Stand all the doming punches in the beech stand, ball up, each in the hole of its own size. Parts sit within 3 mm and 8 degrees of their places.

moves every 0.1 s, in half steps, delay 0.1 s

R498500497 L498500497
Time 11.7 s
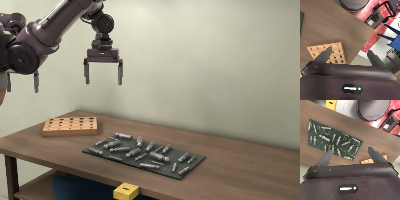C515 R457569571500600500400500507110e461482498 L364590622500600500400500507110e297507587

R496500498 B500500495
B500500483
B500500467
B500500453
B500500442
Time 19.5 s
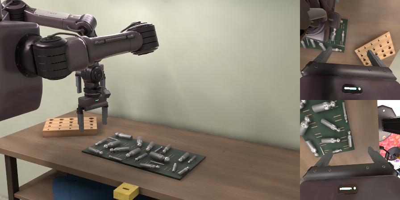C515 R444617587500600500436500423110e490523539 L438590615500600500412500547110e362507611

hold
hold
R497514500500498500460e505500494
R497534500500498500460e503508498
R497560500500500500460e503526500
R496576498
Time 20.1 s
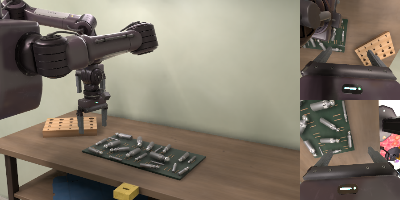C515 R444620587500600500436500423110e489523540 L438590615500600500412500547110e362507611

R497564500500500500460
R497544500502500499460
R497520500502500499461
hold
hold
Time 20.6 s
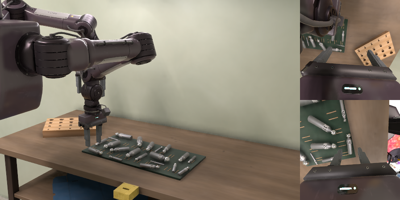C515 R444634587500600500436500423040e488531543 L438590615500600500412500547110e362507611

hold
hold
hold
R497504500
R497508500
R497510500
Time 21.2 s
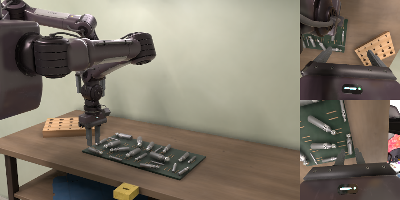C515 R444635587500600500436500423030e488531543 L438590615500600500412500547110e362507611

R497512500
R497512500
R497512500
R497512500
R497512500
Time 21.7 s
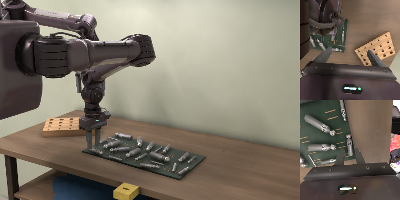C515 R444638587500600500436500423030e488533543 L438590615500600500412500547110e362507611

R497512500
R497512500
R497512500
R497512500
R497512500
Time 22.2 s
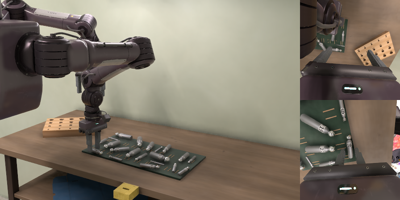C515 R444641587500600500436500423030e487535544 L438590615500600500412500547110e362507611

hold
hold
R497500500500500500470
hold
hold
hold
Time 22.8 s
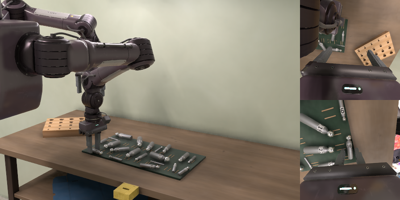C515 R444642587500600500436500423029e487536544 L438590615500600500412500547110e362507611

hold
hold
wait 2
R497490500 L494502499502506499460
R497478500500498500500 L494502502503512498460e513490487
R497468500502492499500e513474485 L491502505506520495460e506480488
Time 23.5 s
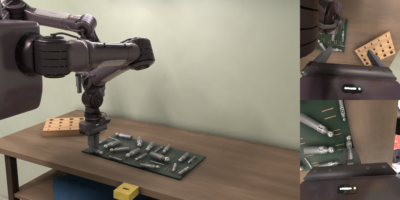C515 R444641587500600500436500423015e487535544 L438590615500600500413500549110e362507611

R494462499504484499500 L488504507507528492500e498482494
R494466502507474499500 L487504510508534491460
R495478504508468501500 L489504509510536490460
R497484502510464503500 L490504510511536491460
R498484501511464501500 L490504510509536493460e491506505
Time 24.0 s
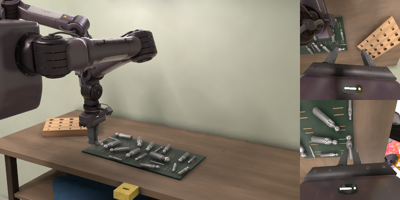C515 R444633588499600505452504412015e489529541 L436590618508599506429501571070e356502612

R498486504512464499500 L491504507508536491473e488506507
R495486506510464497500 L491506507510536490500
R494488512511466494500 L489504509510534490500
R494492515512466493500 L488504507509534493500
R494492518514466492500 L491504507509536493500
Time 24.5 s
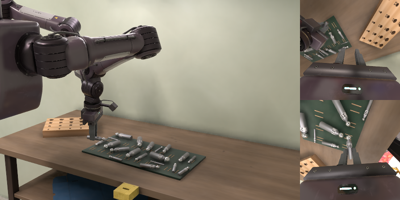C515 R444629590497599515484514402015e492525537 L434592620519597511458498591030e347503615

R495490516515466491500e506488488 L491504507510536490500
R494490518514466492500e506488488 L491502507510536490500
R492492516513466490500e507490487 L489502509509536493500
R494492518513466490500e511490481 L489504509509536493500
R494492518514466492500 L489504506510536490500
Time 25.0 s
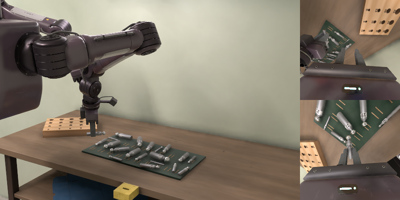C515 R442626595499596527519526405015e491522537 L432592623531595511491491599029e338503617

R494490518514466492500 L489504506510534490500e487500500
R492490516514466492500 L491504505508536491500e490498500
R492492516514466492500 L491504505508536491500e491502502
R492492516514466492500 L489504506511536491500
R494490518514466492500 L488504507511536491500
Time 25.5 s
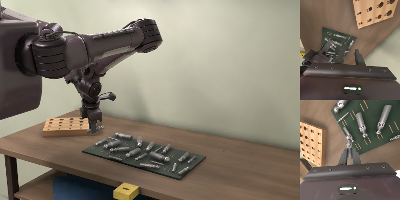C515 R441624600495592538550535421015e492520535 L431593624542590507524482596029e329503617

R492490516514466492500 L489502506508536491500
R489490516514466492500e519512470 L489504506508536491500
R492490516514466492500e519516470 L489504506510534490500
R492492516515466491500e518510471 L489504506511536491500
R491490515515466491500e515506473 L489502506511536491500
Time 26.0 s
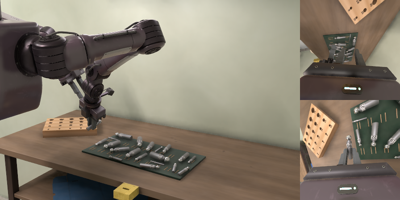C515 R440621604488587547575539447015e495521531 L429594626551586499552471580029e321506617

R491490515513466490500e520518467 L488504504508536491500
R489490516513466490500e519522470 L487504503508536491500e498520507
R491492515514466492500e513510475 L488504504509536493500e497526510
R492492516514466492500 L488504504511536491500
R491490515514464492500 L488504504510536490500
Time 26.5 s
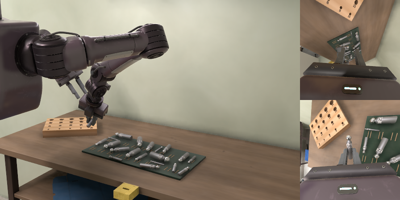C515 R438619609479582553591536480015e497524527 L426595628555583488573459555029e317510618

R490490513514464492500e510508480 L488504504508536491500
R491490515514466492500e513518477 L487504503509536493500e513514507
R491492515514466492500e509514483 L488504504511536491500
R490492513514466492500 L487504505510534490500
R490490513515466491500 L487504505510536490500
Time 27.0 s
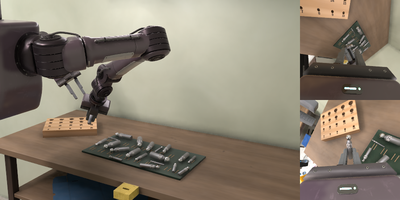C515 R437616613467577554594529515015e499525525 L424595629556580476583449523029e316512619

R490490513513466490500 L488504501510536490500e521510507
R490492513513466490500 L493506498511534489500
R491492515514466492500 L498508497512532486500
R491492512514466492500 L501508494512532483500
R491492512514466492500e504508495 L502508493512530483500
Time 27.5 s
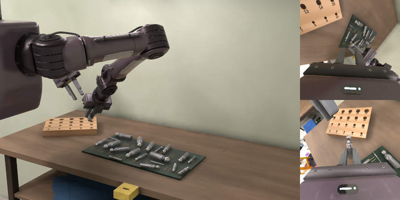C515 R435614617456573552586517549015e498524527 L423597629555577466579439490029e317514619

R491492512514466492500e503512498 L504508492512530483500e519520508
R491492512514468492500 L504508492512530483500e522518508
R491492512512470493500 L502508493511528484500
R493494508508476494500 L501506492507520487500
R495496504505486496500 L499504496505512491500
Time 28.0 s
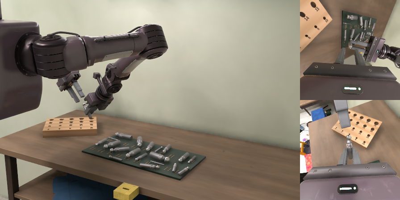C515 R433611620446571545567503575015e496524529 L424599628555572458561431462029e319517620

R494498499503494498500 L498502497
R496500498
hold
hold
hold
hold
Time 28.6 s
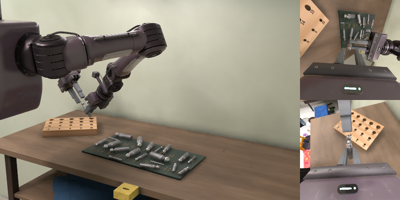C515 R433611621444571543562500579015e496523530 L425599627556571457556429457029e320517621

L494500499500502500500
hold
L494502499
hold
hold
hold
